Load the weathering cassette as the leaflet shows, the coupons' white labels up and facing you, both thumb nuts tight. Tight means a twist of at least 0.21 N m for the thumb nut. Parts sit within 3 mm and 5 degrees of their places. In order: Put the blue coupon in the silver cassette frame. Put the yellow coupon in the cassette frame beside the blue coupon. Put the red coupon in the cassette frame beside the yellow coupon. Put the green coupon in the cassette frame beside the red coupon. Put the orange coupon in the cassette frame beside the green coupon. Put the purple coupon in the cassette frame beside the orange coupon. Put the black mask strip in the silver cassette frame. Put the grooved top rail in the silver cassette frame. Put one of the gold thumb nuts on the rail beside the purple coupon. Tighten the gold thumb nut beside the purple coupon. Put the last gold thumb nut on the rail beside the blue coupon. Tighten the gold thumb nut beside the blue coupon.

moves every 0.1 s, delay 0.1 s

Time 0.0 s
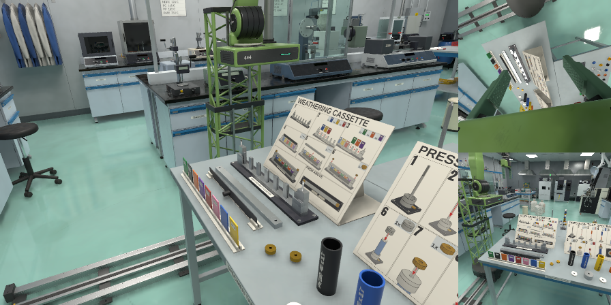C523 R556471552500600500593500537104e528318619

hold
R500501500
R500504500e500504500
R500509500e500509501
R500513500e499514501
R500516500e499517501
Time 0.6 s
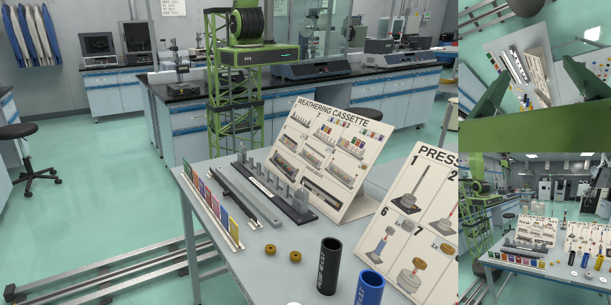C523 R556473552500600500593500537104e528320619

R500520500e500519500
R500523500e501521497
R500525500e502521495
R500522500e501520497
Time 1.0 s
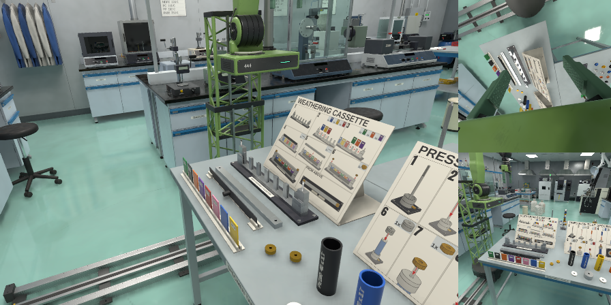C523 R556482552500600500593500537104e528329618

R500520500e500519500
R500519500e500520500
R500520500e500520500
R500519500e500520501
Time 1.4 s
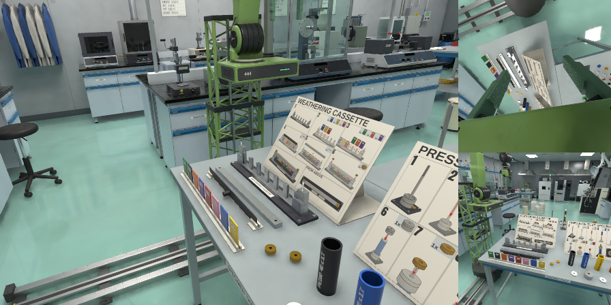C523 R556492552500600500593500537104e529338618

R500520500e500520500
R500519500e500520501
R500520500e500520500
R500520500e500520500
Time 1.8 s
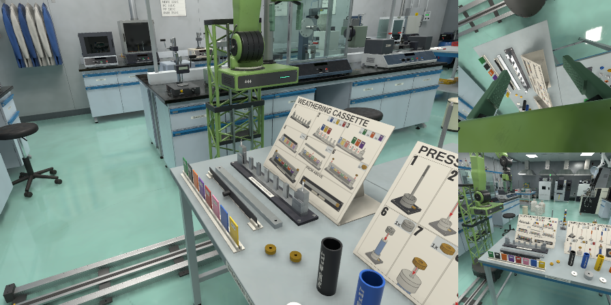C523 R556501551500600500593500537104e529346618

R500521500e500520499
R500520500e500520500
R500519500e500520501
R500520500e500520500
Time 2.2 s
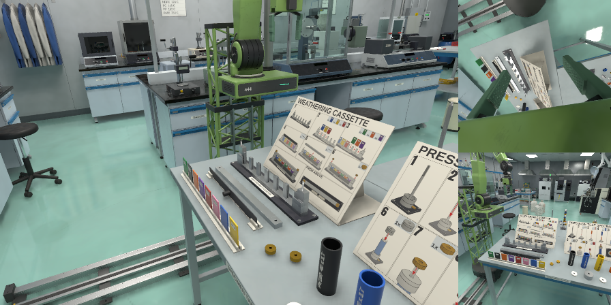C523 R556510552500600500593500537104e529355617

R500519500e500520501
R500520500e500520500
R500520500e500520500
R500520500e500520500
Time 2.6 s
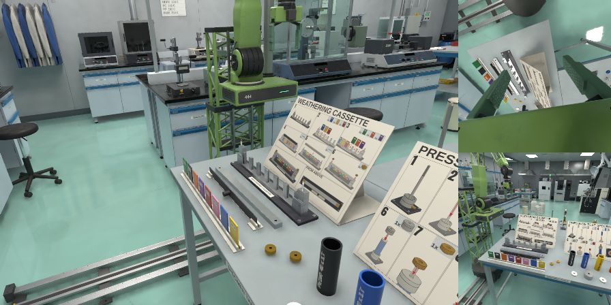C523 R556519552500600500593500537104e529364618

R500520500e500520500
R500519500e500520501
R500519500e500520501
R500519500e500520501
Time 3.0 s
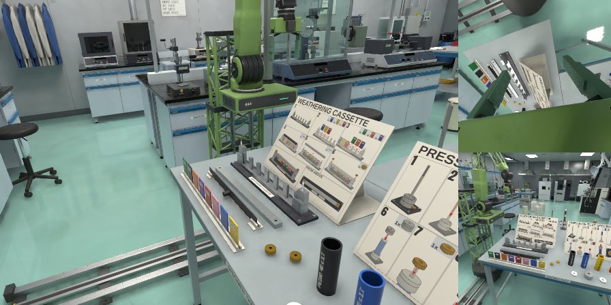C523 R556527551500600500593500537104e529373618

R500520500e500520500
R500520500e500520500
R500519500e499520501
R500516500e498520505
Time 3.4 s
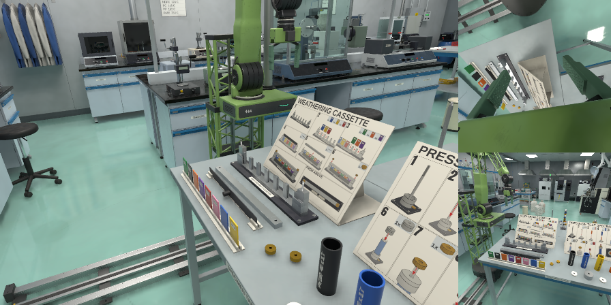C523 R556536552500600500593500537104e529382618

R500511500e497517507
R500507500e499510504
hold
hold
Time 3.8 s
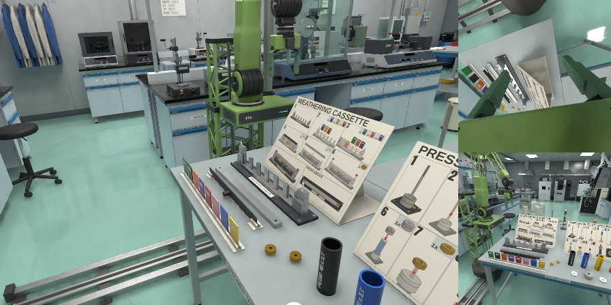C523 R556541552500600500593500537104e528389620

hold
R500501500
hold
hold
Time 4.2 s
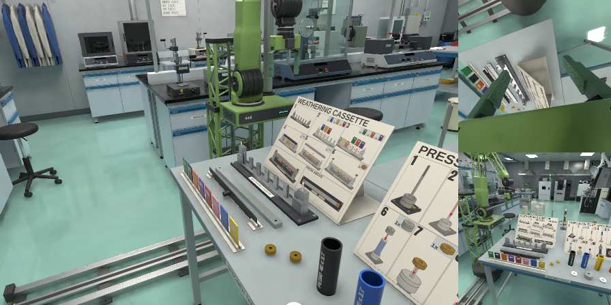C523 R556542552500600500593500537104e528389619

B500498501
B500494503
B500490505
B500485507
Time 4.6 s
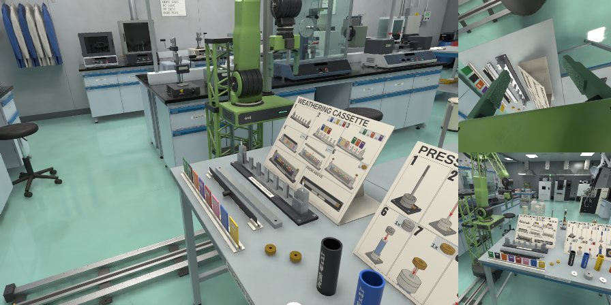C523 R555542551500600500593500538104e527389619

B500481510
B499477512
B499472514
B499468516
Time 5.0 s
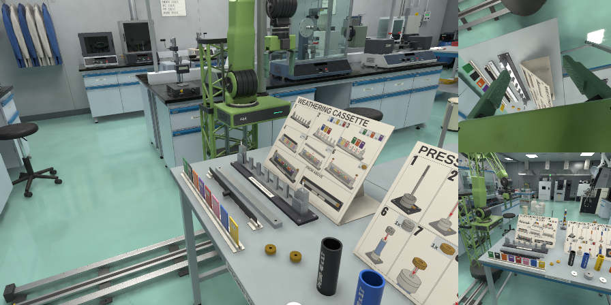C523 R549542549500600500591500541104e520389616

B498464518
B498460520
B497456522
B495453524
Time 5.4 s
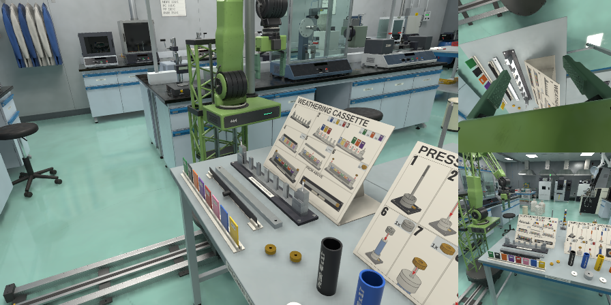C523 R539542544500600500589500546104e507389610

B494450525
B493446526
B492443528
B490440530
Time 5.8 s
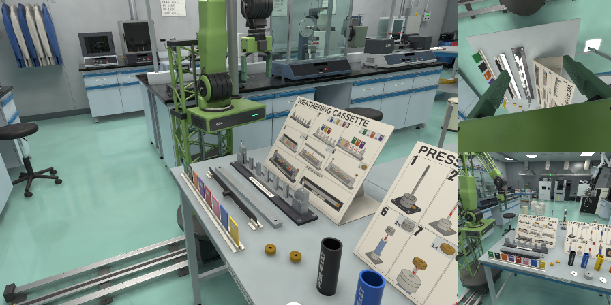C523 R525542539500600500585500553104e489389602

B488438531
B486436531
B483434532
B482433533
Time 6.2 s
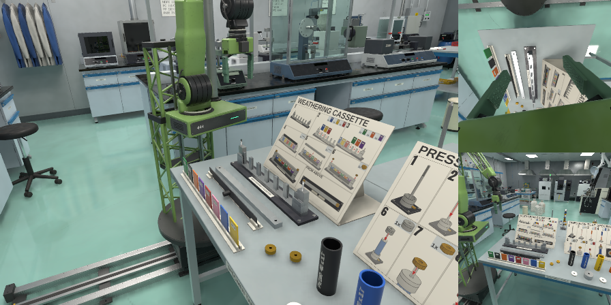C523 R507542532500600500579500561104e465389592

B480432534
B477431534
B476431535
B474432535
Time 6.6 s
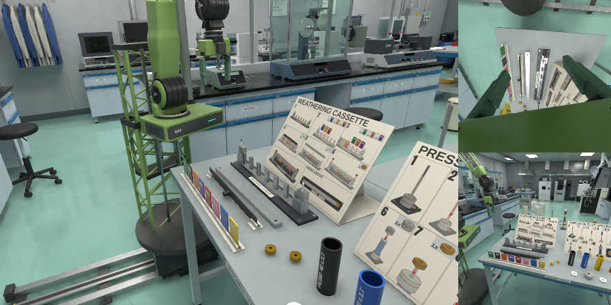C523 R486542526500600500573500569104e439389580

B471433535
B470433534
B469434534
B467436534
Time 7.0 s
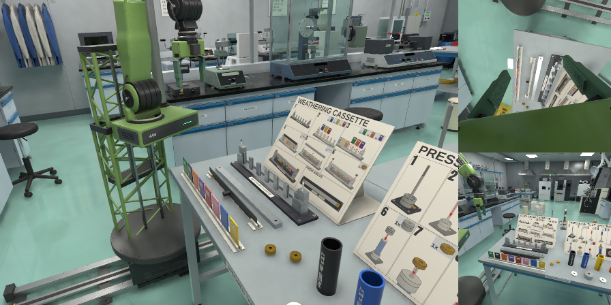C523 R463542520500600500565500576104e411389569

B466439534
B465441533
B465444531
B465446530
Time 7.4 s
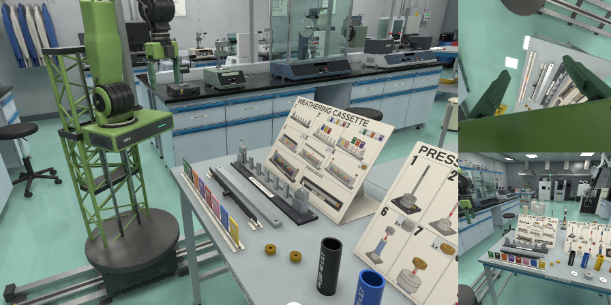C523 R441542516500600500556500583104e384389558

B465449530
B465453529
B467456527
B468459526
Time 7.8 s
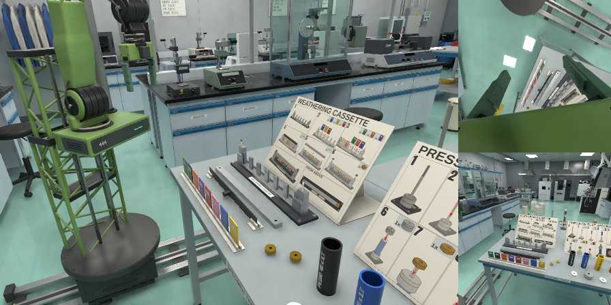C523 R421542512500600500549500587104e360389549

B469463524
B471466522
B472470520
B474473519
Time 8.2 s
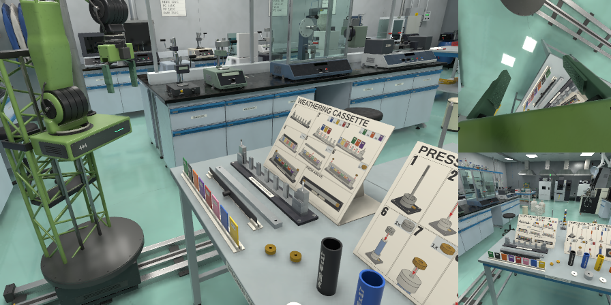C523 R405542510500600500542500591104e341389541

B477476517
B480479515
B483482513
B485486510
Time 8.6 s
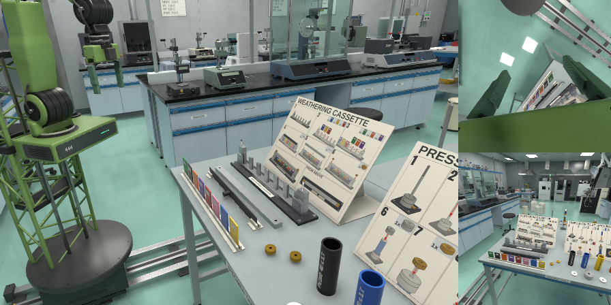C523 R394542509500600500538500593104e328389536

B488489508
B492492506
B495495504
hold
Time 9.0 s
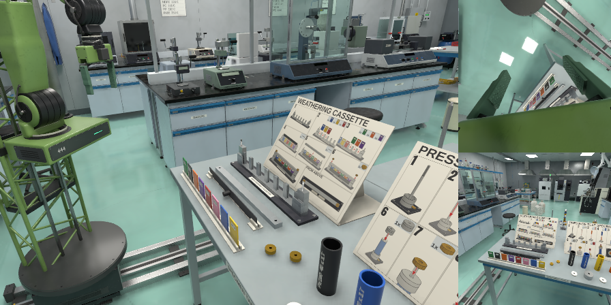C523 R389542508500600500536500593104e321389534

hold
hold
hold
hold
R503501497500501500460
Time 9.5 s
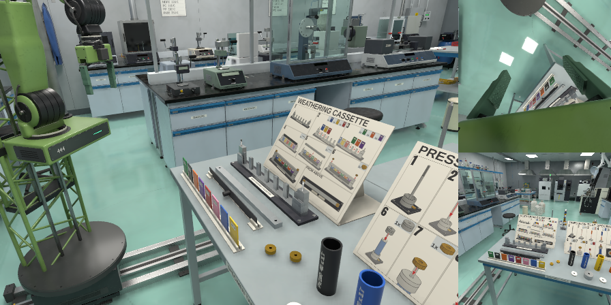C523 R389542508500600500535500594104e321389534

R507504493500502501460
R516508484501505503460
R525512476502508504460
R532516469502510504460
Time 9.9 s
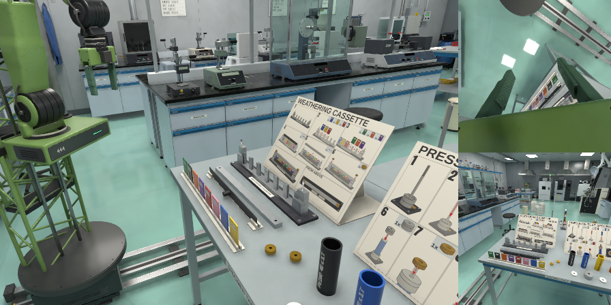C523 R394544503497600501541500591076e327390531

R534517467501510504460
R536517466501510503466
R536517465500509502500
R536518465500509502500
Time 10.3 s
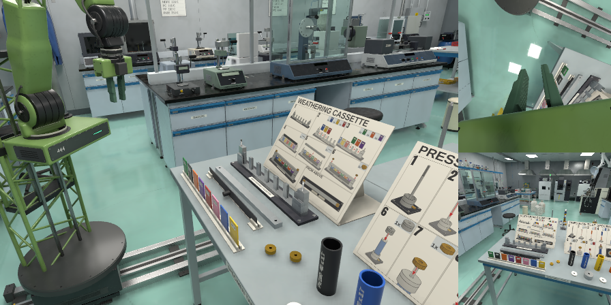C523 R410552488492600505554500584020e351395518

R537518466500509502500
R537517465499508501500
R536517465499508500500
R537517465499508500500
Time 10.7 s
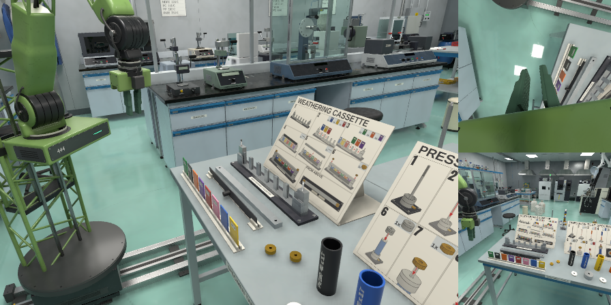C523 R426559473490599506565502576020e370403505

R537517465499508500500
R537517465499507499500
R537517465499507499500
R538518465498507499500
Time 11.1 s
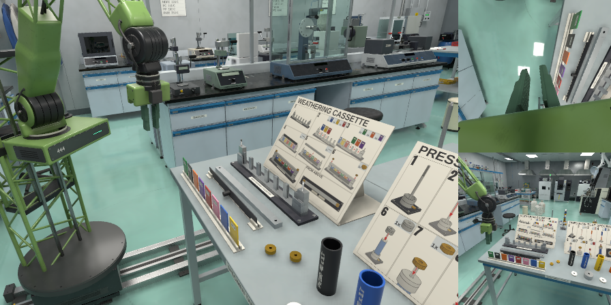C523 R443567458491599506573503568020e385412492

R537518465498507499500
R537517465498507498500
R538517465498507498500
R538517465498507498500
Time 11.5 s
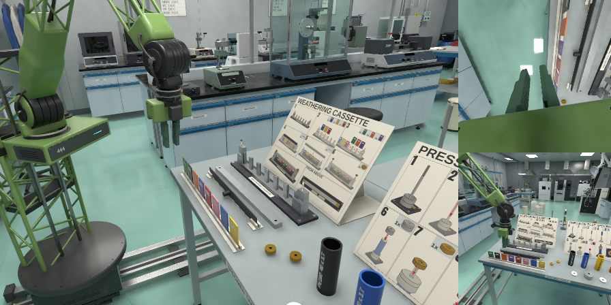C523 R460575442492600505580503559020e398424481

R538517464498507498500
R537517465498507497500
R537517465497506497500
R537517465497506497500
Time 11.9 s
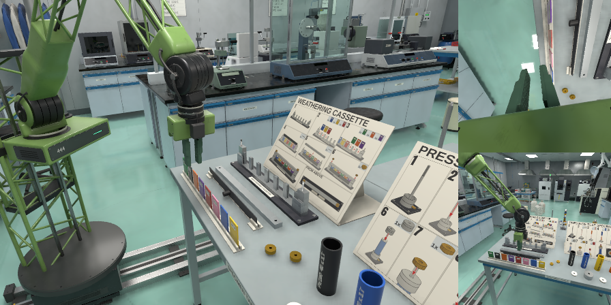C523 R476582427495600504586502550020e410437471

R535515468498506497500
R528512474498505497500
R521509481498503498500
R513504489499502498500
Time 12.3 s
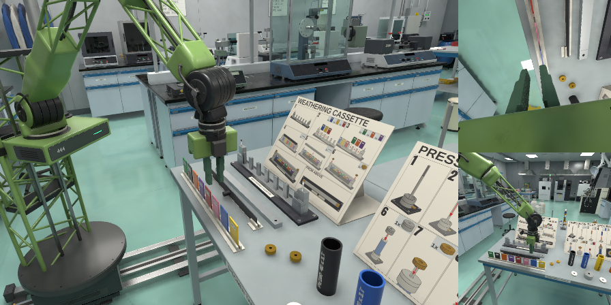C523 R490589414499600501590501543020e418449463

R506503495499501499500
hold
hold
hold
